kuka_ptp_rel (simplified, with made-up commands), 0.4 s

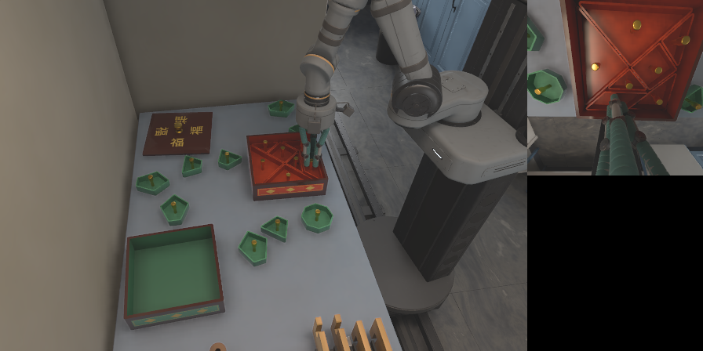R joints -10 43 21 144 9 19 -84, 410 -73 63, 1 8 -100, 55 -83 -6, 12. Torso joints 743. Base. Camera 792 654 856, -22 -65 -73, -95 31 0

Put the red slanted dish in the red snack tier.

PTP_REL {A1 -3.61, A2 5.34, A3 2.85, A4 -1.67, A5 0.99, A6 -1.16, A7 -2.16}
GRIP(8.5)
